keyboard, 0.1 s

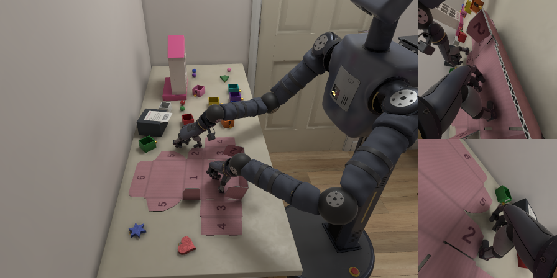R -107 846 1018, -8 98 17, -100 -7 -6, 30, tips 14 16 107, 16 78 107, 6 43 74, -10 40 66, -21 39 60. L 16 848 803, -35 94 -7, 19 0 -98, 31, tips 16 -15 107, 16 -79 108, 6 -44 74, -10 -41 66, -22 -39 60. Base. Camera 849, -1 62 79, 100 2 0

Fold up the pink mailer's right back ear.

R> r4 s1 k4 q1 L> z5
